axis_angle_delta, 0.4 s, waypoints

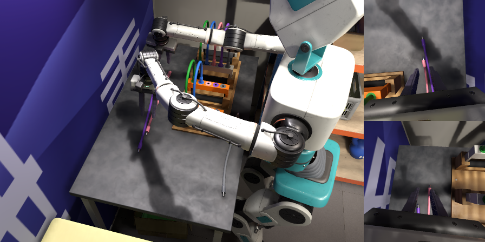R 681 -224 105, 14 -34 -93, -98 -14 -10, 36. L 589 95 91, 0 17 -99, 96 27 4, 36. Base. Camera 76 845 1120, 28 -58 -77, -90 -43 0

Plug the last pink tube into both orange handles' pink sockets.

right position: -1.9 -0.9 -3.3; rotation: -0.53 0.59 0.60 8.8
left position: -0.3 1.4 -2.0; rotation: 0.57 0.58 -0.58 5.8
base: 0.0 0.0 0.0
